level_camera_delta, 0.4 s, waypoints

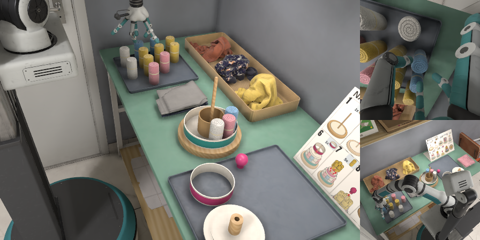R -176 667 1393, 0 100 0, 31 0 95, 59, tips 0 -38 146, 113 -36 129, 22 31 147, -22 30 147, -110 -35 132. Base. Camera 1574, 2 65 76, 100 -3 0

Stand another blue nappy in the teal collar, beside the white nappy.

R500529499500500500489t500507499i499500501m496494499r504494499l498499498 B500500500
